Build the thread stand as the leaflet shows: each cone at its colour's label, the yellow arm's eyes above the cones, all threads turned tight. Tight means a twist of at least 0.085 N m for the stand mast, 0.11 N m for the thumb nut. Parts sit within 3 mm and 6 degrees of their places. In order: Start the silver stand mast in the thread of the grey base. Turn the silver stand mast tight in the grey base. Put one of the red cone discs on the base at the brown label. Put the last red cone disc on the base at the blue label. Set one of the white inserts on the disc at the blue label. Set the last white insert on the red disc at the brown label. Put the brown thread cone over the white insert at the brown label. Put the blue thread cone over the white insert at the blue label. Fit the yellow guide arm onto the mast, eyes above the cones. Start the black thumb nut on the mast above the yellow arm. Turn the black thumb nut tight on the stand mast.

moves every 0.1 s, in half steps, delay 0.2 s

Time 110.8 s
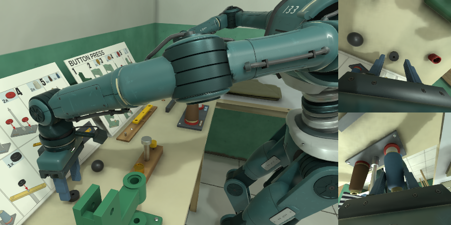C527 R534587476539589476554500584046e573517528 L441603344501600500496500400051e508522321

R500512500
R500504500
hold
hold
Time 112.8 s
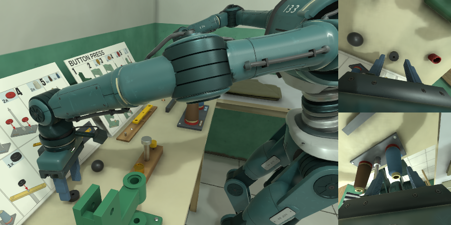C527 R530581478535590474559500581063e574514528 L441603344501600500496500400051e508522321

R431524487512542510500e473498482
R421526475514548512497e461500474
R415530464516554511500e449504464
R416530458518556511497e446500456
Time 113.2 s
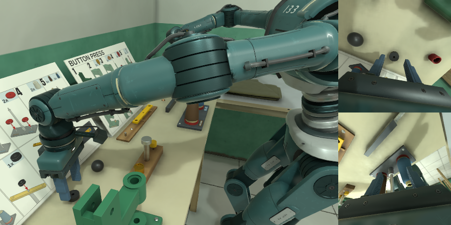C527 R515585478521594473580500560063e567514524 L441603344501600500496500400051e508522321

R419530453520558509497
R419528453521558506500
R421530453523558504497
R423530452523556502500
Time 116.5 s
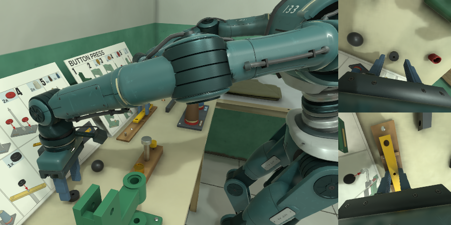C527 R474605453500600500596500471021e539524482 L441603344501600500496500400051e508522321

R548418510
R558414508e529428560
R563414510e534430557
R565416511e537438552
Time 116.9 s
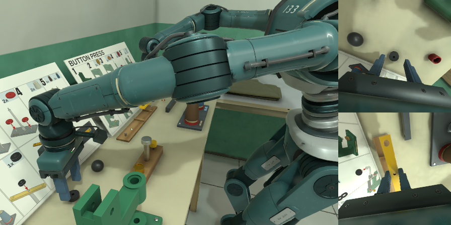C527 R484588455499600500596501471021e544510495 L441603344501600500496500400051e508522321

R565416511e540438546
R564418509e544444543
R564418509
R565418511
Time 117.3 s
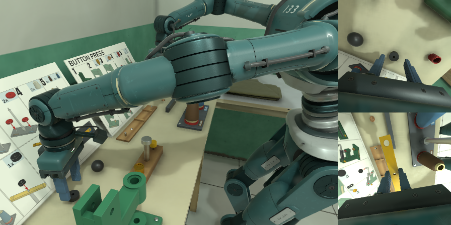C527 R498569457499600500596501471021e552497506 L441603344501600500496500400051e508522321

R565416511502502498500
R565418511
R561422510
R554432509
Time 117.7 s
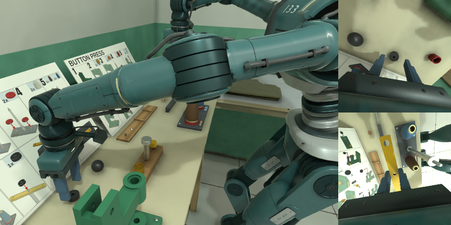C527 R512552459499600500595501470021e563487514 L441603344501600500496500400051e508522321

R539456505
R523480504e519486507
R511494502
hold
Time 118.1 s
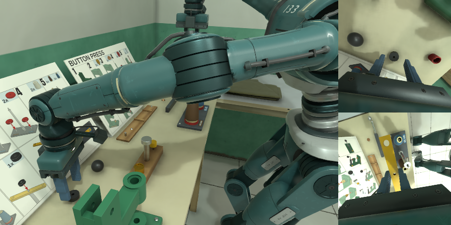C527 R521542461500600500595500470021e570483517 L441603344501600500496500400051e508522321

hold
hold
R513502494
R528504487
R534506484500498500500
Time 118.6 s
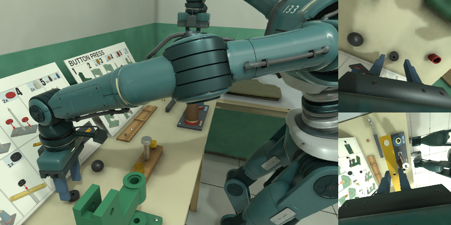C527 R521542461500600500595500470021e571482517 L441603344501600500496500400051e508522321

R532508486
R521514492
R511518496
R504520499
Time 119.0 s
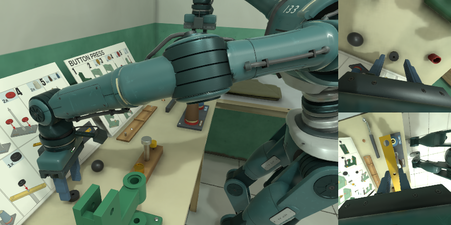C527 R528543458500600500596500471021e572482518 L441603344501600500496500400051e508522321

R500522500
R500522500
R500518500
R500510498
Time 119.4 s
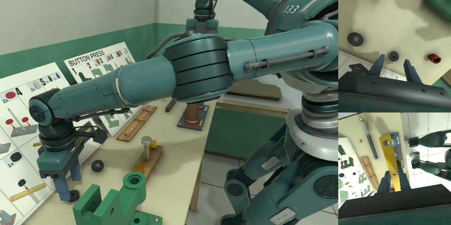C527 R529548458500600500596500471021e571484519 L441603344501600500496500400051e508522321

hold
hold
R500500500500500500517
hold
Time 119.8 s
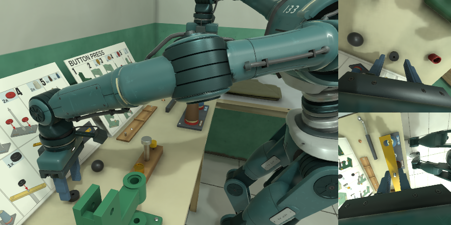C527 R529550458500600500596500471021e571485519 L441603344501600500496500400051e508522321

hold
hold
hold
hold
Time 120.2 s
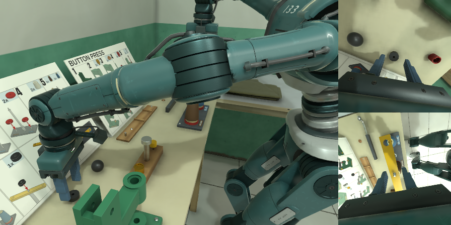C527 R529550458500600500596500471038e571485519 L441603344501600500496500400051e508522321

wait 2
R500484500
R500470502
R500470512e517486505
R503482528e524492512
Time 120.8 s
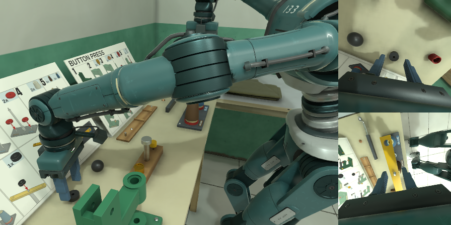C527 R529546458500600500596500471038e572484519 L441603344501600500496500400051e508522321

R507494556
R511502579
R512508595
R514510603
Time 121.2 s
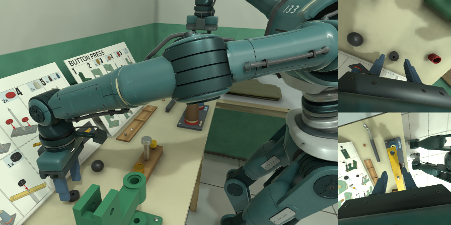C527 R530544469500600500596500471038e580485525 L441603344501600500496500400051e508522321

R514510605
R514512603e568528529
R512514604
R512512604
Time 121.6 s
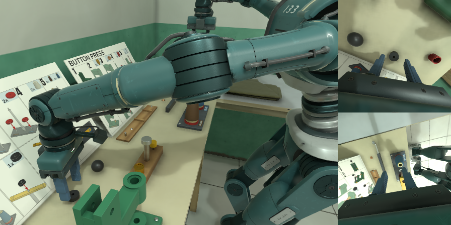C527 R533547492500600500596500471038e595493533 L441603344501600500496500400051e508522321

R513516601
R513522599
R511528589
R509532576
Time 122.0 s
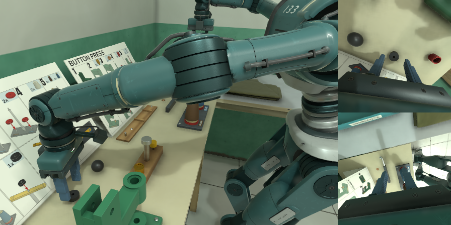C527 R536550514500600500596500471038e607500537 L441603344501600500496500400051e508522321

R506538558
R505544544
R503550530500500502500e513510502
R501554516e506506501
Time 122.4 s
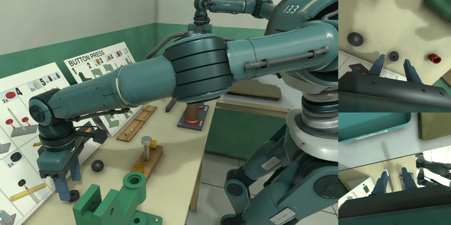C527 R537559527501600500596500471038e611505538 L441603344501600500496500400051e508522321

R501550506
R500540502
R500522500
hold
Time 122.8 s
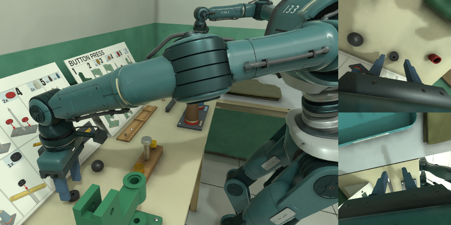C527 R537569530500600500596500471038e612507538 L441603344501600500496500400051e508522321

R500500498
hold
hold
hold
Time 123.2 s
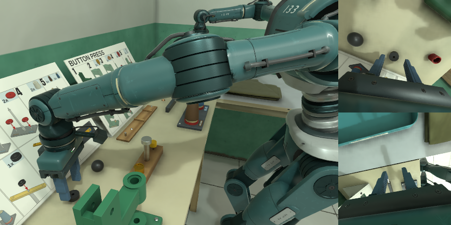C527 R537570530500600500596500471038e612507538 L441603344501600500496500400051e508522321

L500506502500492500494
L500514502500486502491
L499520504500484502500
L499524504500486500496
L501528504500492500500
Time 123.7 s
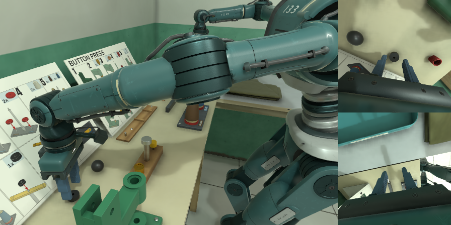C527 R537570530500600500596501471038e612507538 L441605345500600500502500400042e508523322

L500528500
L500516500
hold
hold
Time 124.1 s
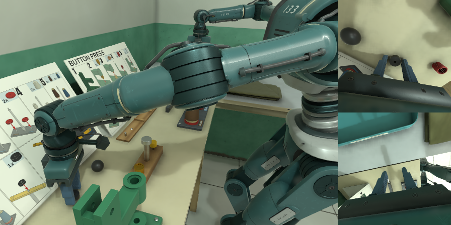C527 R537570530500600500596501471038e612507538 L441610345500600500508500400038e507526324

L500500498500500500462
hold
L500500500
hold
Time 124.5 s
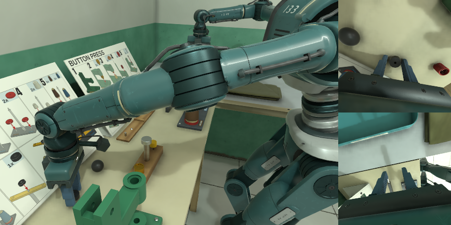C527 R537570530500600500596501471038e612507538 L441610345500600500508500400033e507526324

hold
hold
L503482504
L508464511
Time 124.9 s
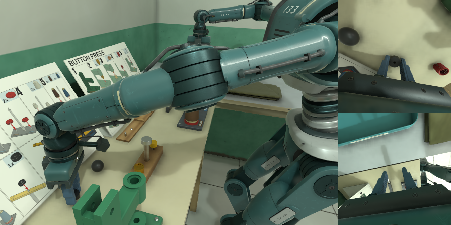C527 R537570530500600500596501471038e612507538 L441610345500600500508500400028e507526324

L523452530500498500500
L539446552500496500500
L552444566500492498500
Re500500500 L557444571500488498500e504456489
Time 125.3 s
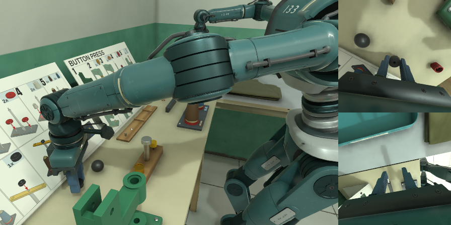C527 R537570530500600500596500471038e612507538 L446601352499600500509500400028e509519319

L559448575500486498500e502458498
L562448577500484500500
L562450579502484500500
L560448579502486498500
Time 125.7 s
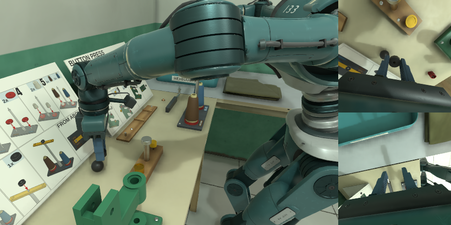C527 R537570530500600500596500471038e612507538 L459589368499600500519500402028e509510317

L560450579500486498500
L560450577500484498500
L560448577502484500500e493466530
L560450577502484500500
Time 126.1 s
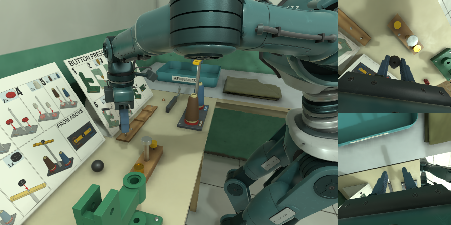C527 R537570530500600500596500471038e612507538 L472578385500600500530500405028e508505321

L560450577500484498500
L560450577500486498500
L560448577500486500500
L562450577500484500500
